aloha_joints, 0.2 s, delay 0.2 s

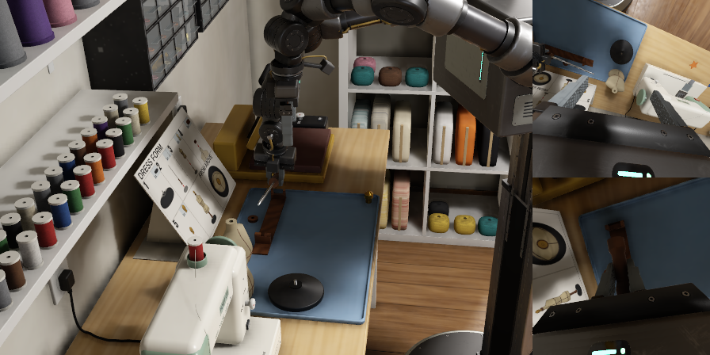R joints 83 19 -123 76 -69 -6 84, 539 -292 122, -3 -28 -96, -92 39 -9, 21. L joints 123 2 -123 79 -66 38 148, 577 76 464, 0 0 -100, 30 95 0, 110. Torso joints 892. Base. Camera 904 1486 1167, -16 -85 -50, -98 21 -5
[2.144, 0.039, -2.138, 1.378, -1.151, 0.663, 2.578, 1.00, 1.441, 0.329, -2.152, 1.330, -1.203, -0.098, 1.467, 0.19, 0.892, 0.000, 0.000, 0.000]

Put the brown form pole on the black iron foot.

[2.145, 0.039, -2.137, 1.379, -1.152, 0.662, 2.580, 1.00, 1.438, 0.427, -1.976, 1.512, -0.997, -0.132, 1.460, 0.00, 0.892, 0.000, 0.000, 0.000]
